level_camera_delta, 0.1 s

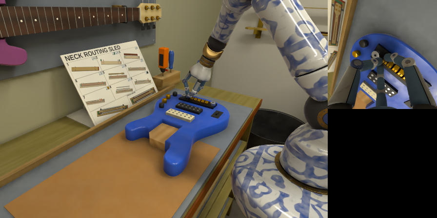R 123 373 885, -34 93 12, 80 36 -49, 10, tips 0 -8 143, 16 4 146, -15 3 146. Base. Camera 459, 1 45 89, 100 -3 0

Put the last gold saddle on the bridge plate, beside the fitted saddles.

R499502499507500496490t500500500i488498495m512499495
